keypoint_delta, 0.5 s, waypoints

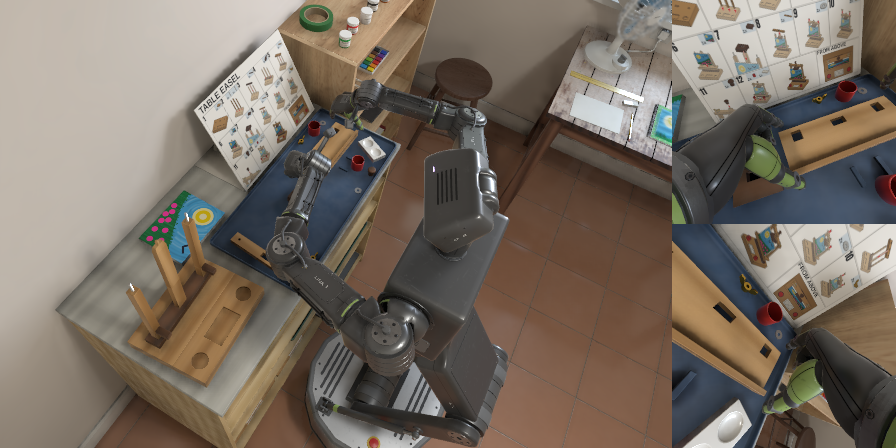R 153 1218 1182, 27 94 20, -85 13 51, 65, tips 15 -8 124, 15 101 125, 7 44 74, -10 40 66, -21 39 59. L 29 1218 975, 33 88 33, 85 -12 -51, 63, tips 15 7 124, 16 -97 126, 6 -44 74, -10 -40 66, -21 -39 59. Base. Camera 1276, 8 84 54, 100 -10 0

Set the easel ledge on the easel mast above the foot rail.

R499527500497501503504500498t500500501i500500500m500500500r500500500l500500500 L500526501503500497496502501t500500500i500496498m500500499r500500500l499500500 B500500500
